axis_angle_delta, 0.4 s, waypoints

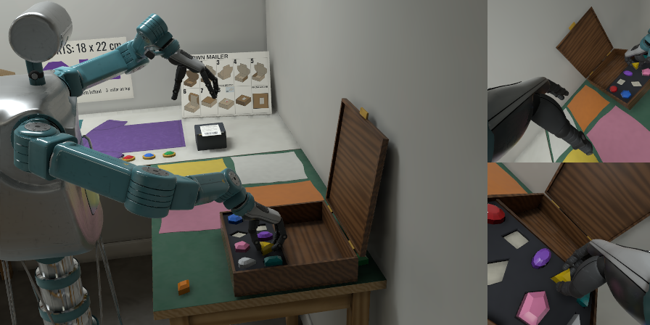R 568 -246 79, 0 0 -100, 100 -9 0, 24, tips 15 25 125, 22 64 125, 4 64 126. L 460 119 395, 0 0 -100, -97 24 0, 96, tips 15 12 123, 21 -106 124, 4 -106 125. Base. Camera 233 -1500 899, 20 89 -41, 97 -24 -5

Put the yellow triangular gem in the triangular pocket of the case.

right position: 0.0 0.0 0.0; gripper: 2.9; thumb: 0.0 -0.3 0.0; index: 0.0 0.3 0.0; middle: 0.0 0.3 0.0
base: 0.0 0.0 0.0
